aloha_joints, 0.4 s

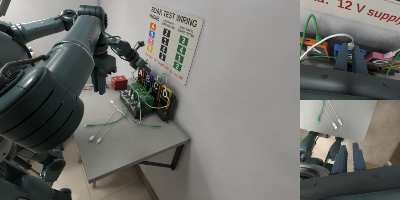R joints 136 59 -103 124 -59 96 -142, 329 -217 312, 7 3 -100, 44 -90 0, 13. L joints 106 15 -117 73 -120 51 -102, 699 77 208, 78 0 -63, 1 -100 0, 11. Torso joints 413. Base. Camera 192 -689 606, 49 68 -55, 85 -51 14
[1.849, 0.264, -2.034, 1.282, -2.097, 0.885, -1.779, 0.10, 2.369, 1.022, -1.805, 2.160, -1.027, 1.670, -2.470, 0.12, 0.413, 0.000, 0.000, 0.000]

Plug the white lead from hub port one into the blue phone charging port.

[1.814, 0.247, -2.042, 1.238, -2.092, 0.863, -1.795, 0.00, 2.363, 1.017, -1.807, 2.149, -1.030, 1.670, -2.477, 0.12, 0.412, 0.000, 0.000, 0.000]
